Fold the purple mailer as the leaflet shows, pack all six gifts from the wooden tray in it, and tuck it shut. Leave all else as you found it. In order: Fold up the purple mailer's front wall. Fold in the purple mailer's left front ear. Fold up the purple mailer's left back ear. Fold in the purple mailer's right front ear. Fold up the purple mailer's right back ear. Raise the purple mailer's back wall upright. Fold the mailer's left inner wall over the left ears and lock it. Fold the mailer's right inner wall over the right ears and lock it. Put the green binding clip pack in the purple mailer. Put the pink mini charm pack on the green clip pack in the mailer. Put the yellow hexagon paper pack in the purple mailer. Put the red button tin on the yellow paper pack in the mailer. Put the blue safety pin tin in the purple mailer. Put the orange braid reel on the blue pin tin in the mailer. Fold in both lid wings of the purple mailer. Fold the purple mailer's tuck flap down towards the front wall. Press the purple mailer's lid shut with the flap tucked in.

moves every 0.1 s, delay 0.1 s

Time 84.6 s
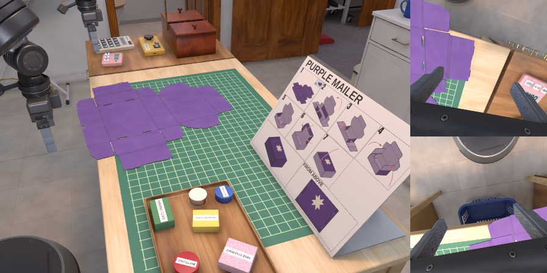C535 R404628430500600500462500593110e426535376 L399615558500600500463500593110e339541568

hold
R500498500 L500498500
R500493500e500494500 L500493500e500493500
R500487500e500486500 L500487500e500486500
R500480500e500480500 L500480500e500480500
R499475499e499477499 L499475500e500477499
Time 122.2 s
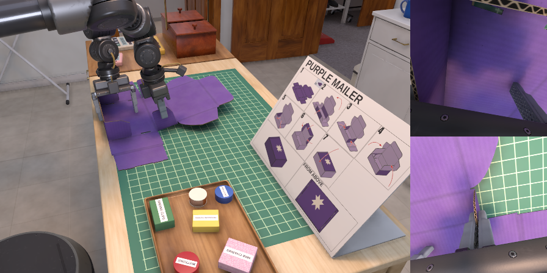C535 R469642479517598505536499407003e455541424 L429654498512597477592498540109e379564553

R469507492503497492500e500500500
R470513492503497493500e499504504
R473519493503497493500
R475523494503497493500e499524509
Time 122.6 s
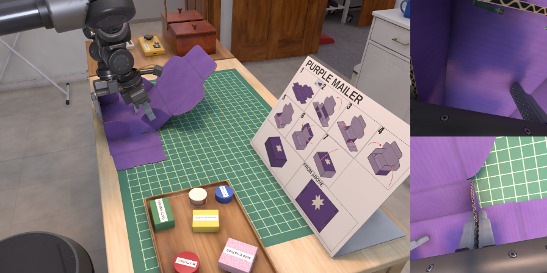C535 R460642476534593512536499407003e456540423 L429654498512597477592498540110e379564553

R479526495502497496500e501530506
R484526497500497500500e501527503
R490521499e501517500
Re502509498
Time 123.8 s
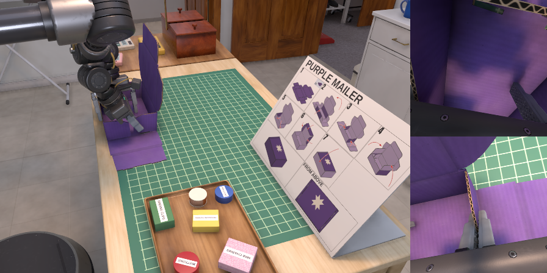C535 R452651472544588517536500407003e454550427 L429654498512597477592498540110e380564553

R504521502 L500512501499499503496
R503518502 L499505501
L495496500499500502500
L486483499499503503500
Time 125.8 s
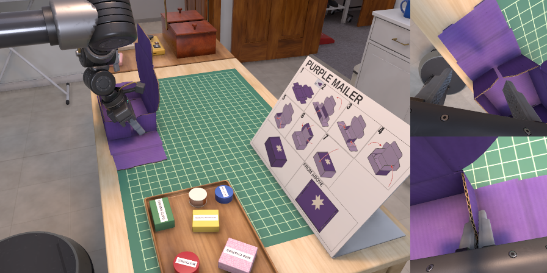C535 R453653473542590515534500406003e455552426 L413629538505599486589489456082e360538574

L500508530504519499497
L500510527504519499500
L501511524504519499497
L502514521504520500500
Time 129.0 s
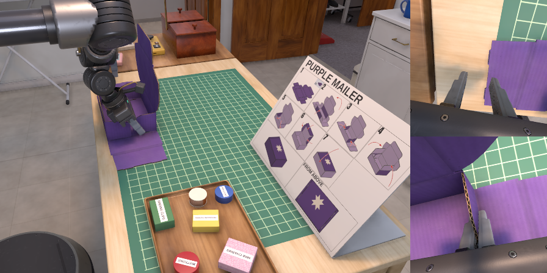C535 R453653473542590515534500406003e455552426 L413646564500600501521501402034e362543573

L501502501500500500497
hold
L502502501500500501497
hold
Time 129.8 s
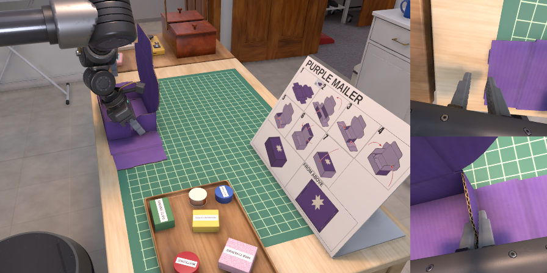C535 R453653473542590515534500406003e455552426 L413646564500600500521500402022e362544573

L502501501500500500497
hold
L502501500500500501497
hold
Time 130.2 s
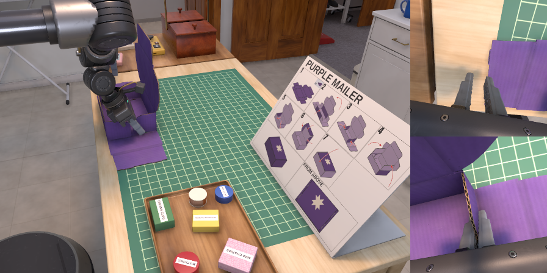C535 R453653473542590515534500406003e455552426 L413646564501600500521500402016e362543573

L502502500500500500497
hold
L501502501500500500497
L502501501
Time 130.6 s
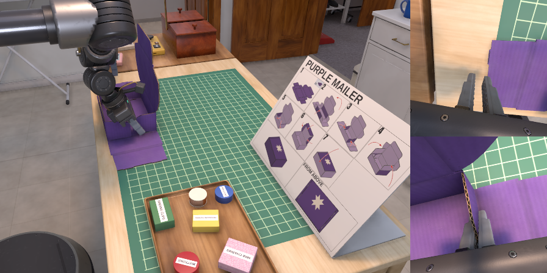C535 R453653473542590515534500406003e455552426 L413646564501600500521500402010e362544573

L502501501500500501497
hold
R501512500500500499490 L502503500500499500495
R501511500 L501512498
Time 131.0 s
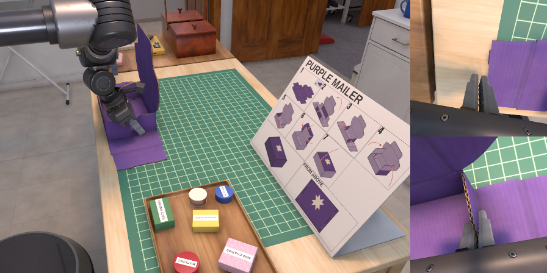C535 R453653473542590515534500406003e455552426 L413646564500600500521500402000e362544573

L500521497499499500500
R502510499 L500523498
L501519500
L502512500
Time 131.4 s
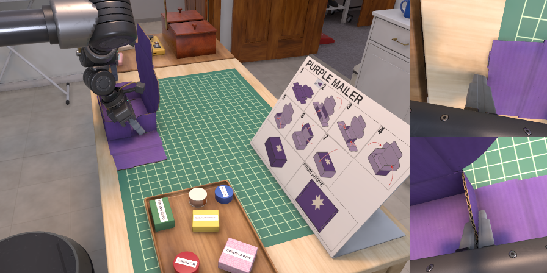C535 R453653473542590515534500406003e455552426 L412653563500600500522500402000e363548573

L502506499
L503503496
L504502494
L504502493
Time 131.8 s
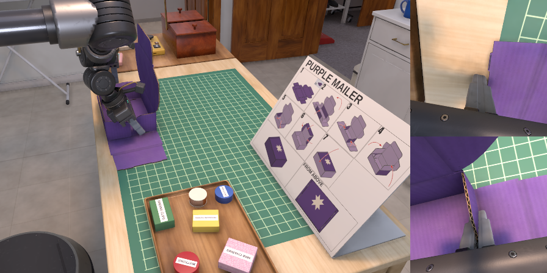C535 R453653473542590515534500406003e455552426 L412655563500600500522500403000e363550572

L504502495501500499500
L503502496503500491500
L503501496506500483500e474507522
L503501496506500479500
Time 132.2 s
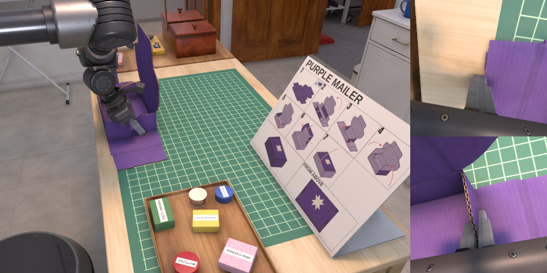C535 R453653473542590515534500406003e455552426 L413655562508600504523502403000e362550573

L503501496505498481500
L502501495500489487500
L502502493492480494500
L503503493481486501500
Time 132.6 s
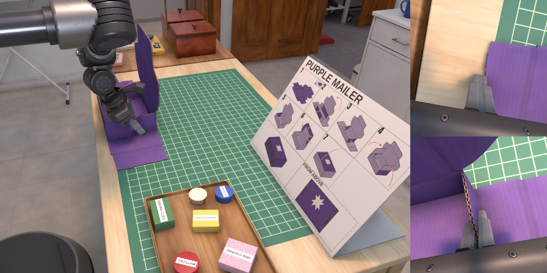C535 R453653473542590515534500406003e455552426 L413654562529595512533502406000e352553581

L504502493472497506500
L505499492468508510500
L505495491470512512500
L508490487475509506500
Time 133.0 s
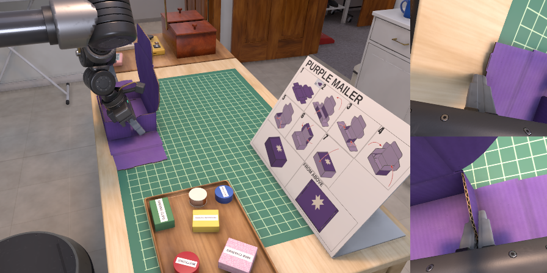C535 R453653473542590515534500406002e455552426 L413654561519596479537473411000e347555584

L510488482479504498500
L510488478481501494500
L511488475482501493500
R500511503 L512490474488501495500
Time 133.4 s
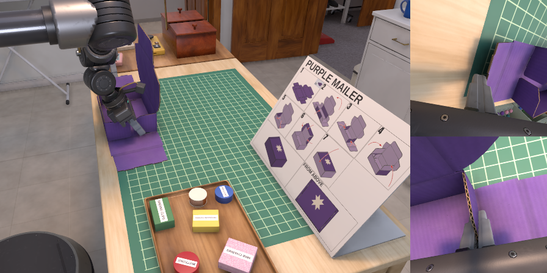C535 R453653472542590514534499406003e455552426 L415649556518586452531449420000e347558584

L510490481
L508486483500499498500
L508483484503498497512
L508482483505498495500
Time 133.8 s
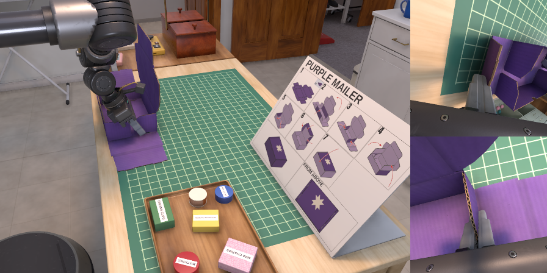C535 R453653472542590514534499406003e455552426 L418643548522583448529444423000e346559584

L508483484506498494530e494488504
L509486485507497493500e495489503
L509489485507497493524
L509494482506497492500
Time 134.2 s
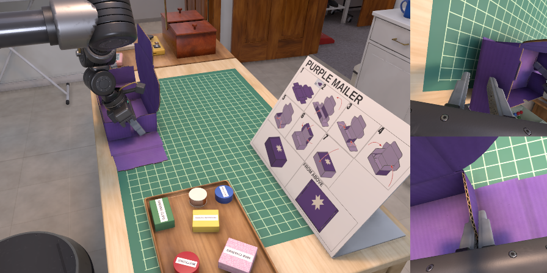C535 R453653472542590515534500406003e455552426 L421637542531585457528448419037e343554586

L510497480504498492500
L511501476503498493500
L512505473502499495500
L513508471505499498500
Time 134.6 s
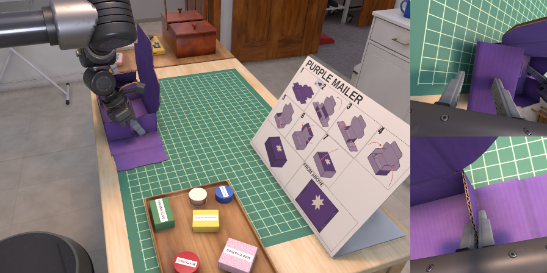C535 R453653472542590515534500406003e455552426 L424635533541583463525451417046e343555586

L513510473508499501500
L512513479512498502500
L510516486516497503500
L508517494518496502500
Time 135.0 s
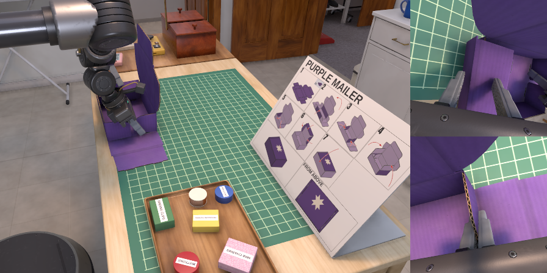C535 R453653472542590515534500406003e455552426 L428639523542587475527461412046e354556579

L506517499518496502500e534492472
L504519503518496501500
L504521505519496500492
L505524505517496500500
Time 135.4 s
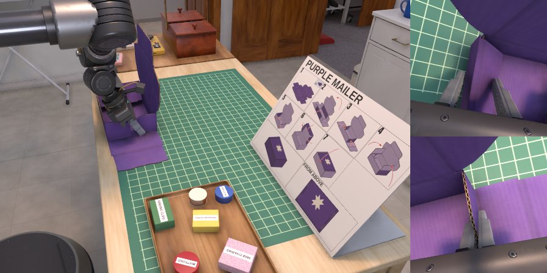C535 R453653473542590515534500406003e455552426 L430645522541591499533484407046e367554568

L506523503514497500486
L504517503
R500511502501499499500 L502510505504499500486
L500505507
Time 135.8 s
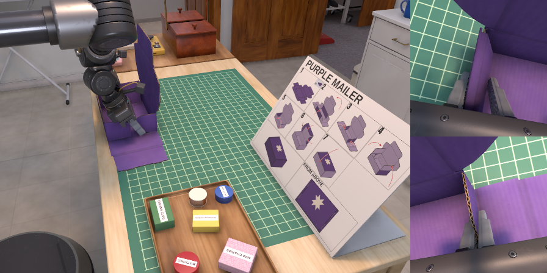C535 R453653473542590515534500406003e455552426 L431652522541590515536499407029e376557558

L499504508501500500490
L499504509502500501490
L499503509502500501490
L500503508502501500490
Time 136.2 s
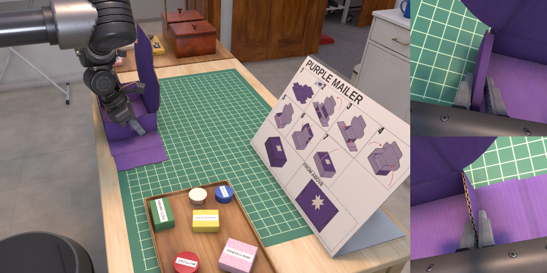C535 R453653473542590515534500406002e455552426 L431651524541590514537498407017e375557560

L501502506502501500492
L501502505502500500494
L501502504502500500495
L502502503501500500495
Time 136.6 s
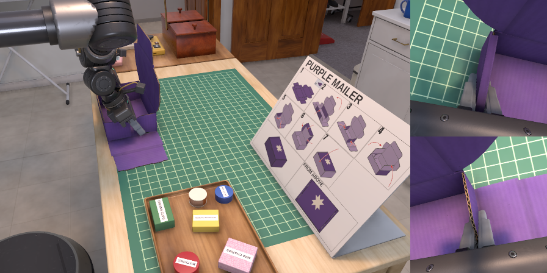C535 R453653473542590515534500406002e455552426 L430651525540590515536500407009e375557560

hold
hold
L502503503500500499506
L502505503
L502508503501500498500
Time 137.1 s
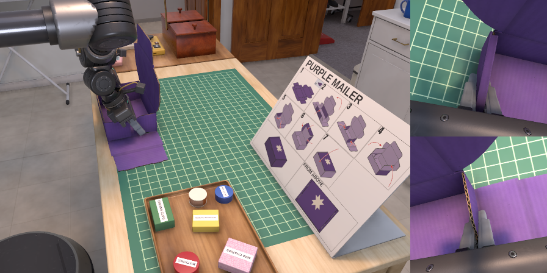C535 R453653473542590515534500406002e455552426 L430651525540590516536500407009e375557560

L502511503
L501514503501500498506
L501516503501501498500
L501517503501501498506
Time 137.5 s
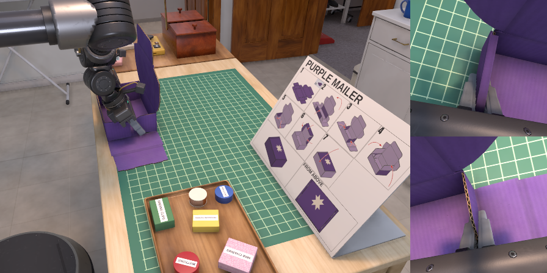C535 R453653473542590515534500406002e455552426 L431652525541590516537500407009e375558560

L501518503501501497500
L501518503
L501519503502501496500
hold
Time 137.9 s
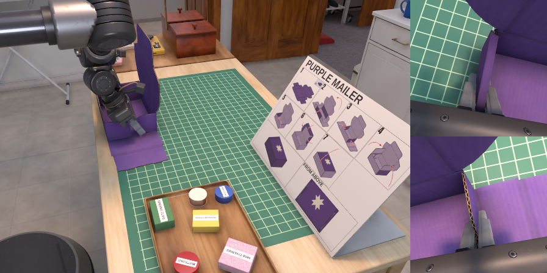C535 R453653473542590515534500406002e455552426 L431652525541590516537500407009e375558560

L501519503
hold
hold
R501508502501499499522 L501514503501501495490
R501504502501499499540 L501510503
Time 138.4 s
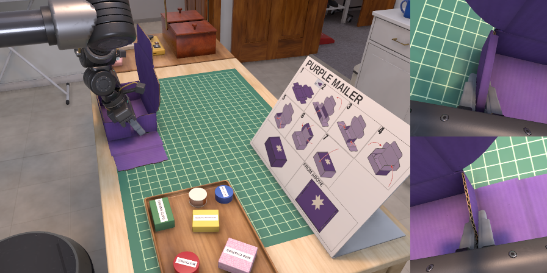C535 R453653473542590515534500406002e455552426 L431652525541590516537500407009e375558560

R500500501500499499540 L501509503
R497494500500500499533
R488485496500499501500
R479479494499499503500
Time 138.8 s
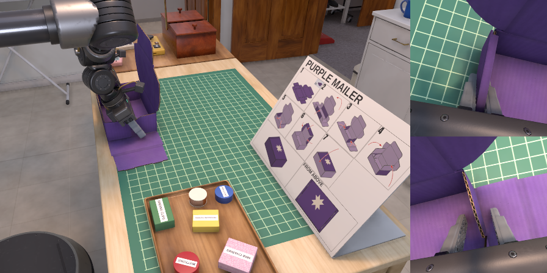C535 R452652472542590515534500406044e455551426 L430652525542590516537499407009e375558560

R478480498499499504500
R481485507499500504500
R485489515498500503500
R487490518498500503500
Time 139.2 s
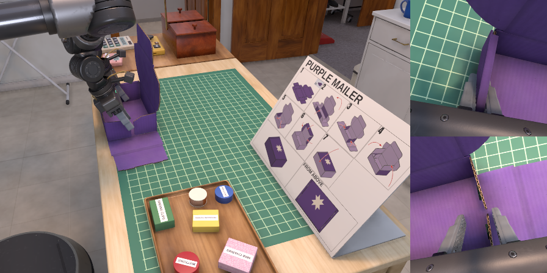C535 R443644472537592515535501407044e454545428 L430652525542590516537499407009e375558560

R492484509499500503500
R497477497499500503496
R503474484499500504500e506473478 L501509503503501496500
R509475475498500505482
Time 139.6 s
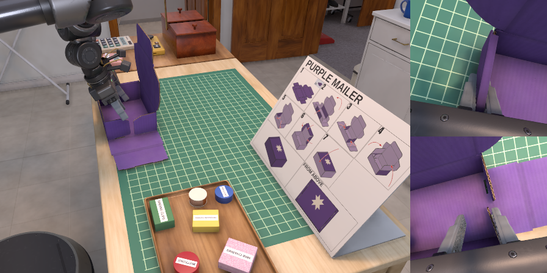C535 R440636474533593513536500407041e453539430 L430652525542590516537499407009e375558560

R516483466498500507500
R522492460499499509485
R526499454499499510500
R528501453498499511488
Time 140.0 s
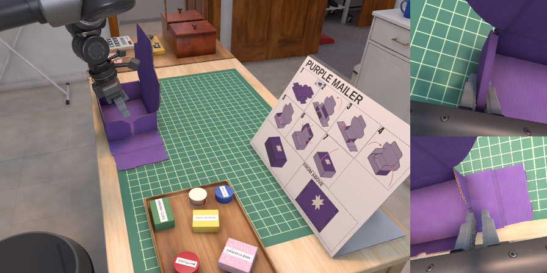C535 R447630459523597512536502407011e458532411 L430652525542590516537499407009e375558560

R527508455497498511500
R525515459496497510500e502511450
R522526464494494509500e501514469
R519533471493492508500e501516486
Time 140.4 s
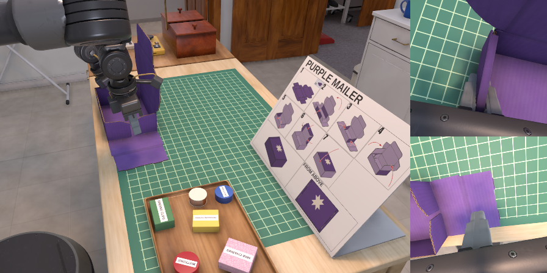C535 R458634441509599508539504408000e461536385 L430652525542590516537500407009e375558560

R515534478494492507500
R512528484495494505500
R507517491497496503500
hold
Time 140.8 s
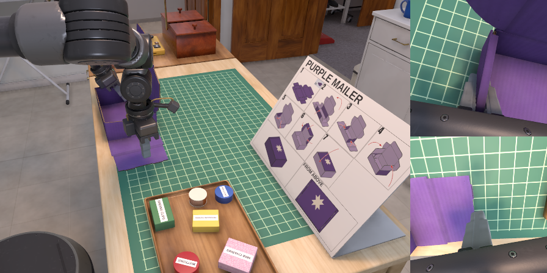C535 R463646432500600500548500412000e462542381 L430652525541590516537500407009e375558560

hold
hold
hold
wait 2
R499499501
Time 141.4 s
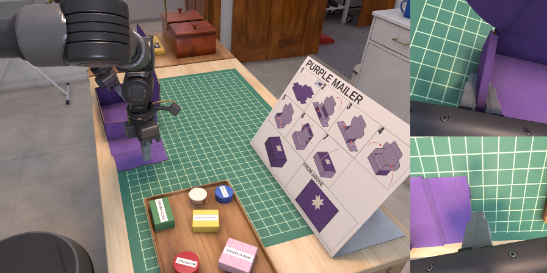C535 R463646432500600500549500413000e462543382 L430652525542590516537500407009e375558560

hold
hold
R501501502
hold
hold
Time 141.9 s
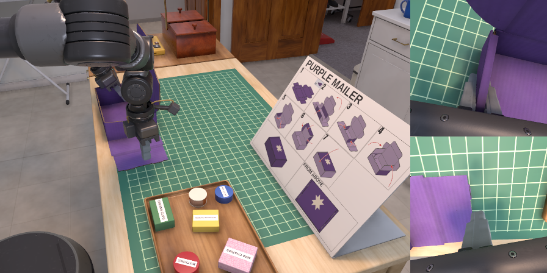C535 R463646432500600500549500413000e462543381 L430652525542590516537500407009e375558560

R500512500 L501510502
R500522499 L502510501
R501524498
R501518500
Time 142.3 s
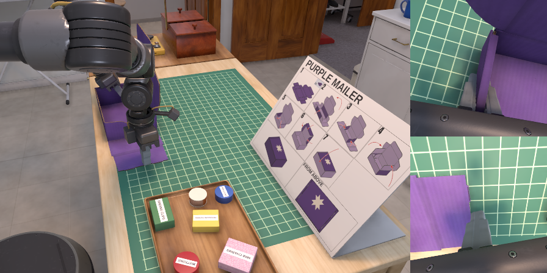C535 R463651432500600500549500413000e462546382 L430652525541590516537500407009e375558560

R501511501
R500506503
R500502506
R499501508
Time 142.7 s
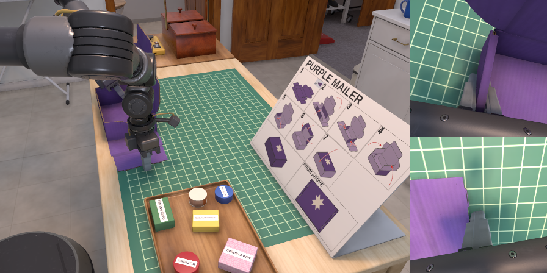C535 R463655432500600500549500413000e462550383 L430652525541590516536500407009e375558560

R499501507
R500501505500500498500
R499501505503500491500
R499500505507500483500
